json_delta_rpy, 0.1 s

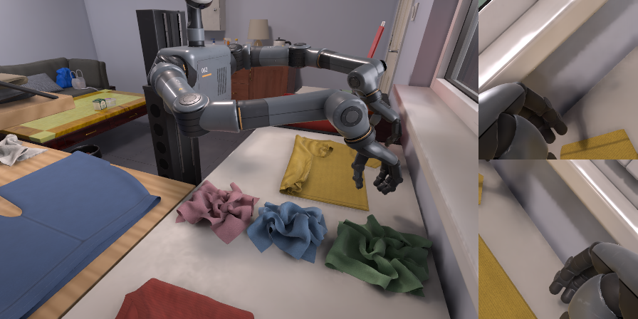R 745 -228 834, 0 -1 -100, 87 50 0, 32, tips 17 23 124, 26 71 125, 6 71 125, -15 71 121. L 750 78 838, -1 -1 -100, -100 5 1, 33, tips 17 -22 124, 26 -71 125, 6 -72 125, -15 -72 121. Base. Camera 726 -876 1199, -43 77 -47, 87 49 0

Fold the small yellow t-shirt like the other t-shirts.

{"right": {"position": {"x": -1.3, "y": 0.6, "z": -2.7}, "rotation": {"roll": 0.1, "pitch": 0.0, "yaw": 3.5}, "grip": 0.29, "thumb": {"thumb_x": 0.2, "thumb_y": 3.8, "thumb_z": 0.0}, "index": {"index_x": -0.1, "index_y": -2.1, "index_z": 0.0}}, "left": {"position": {"x": -0.8, "y": 0.4, "z": -3.0}, "rotation": {"roll": -0.1, "pitch": 0.0, "yaw": -0.4}, "grip": 0.33}}
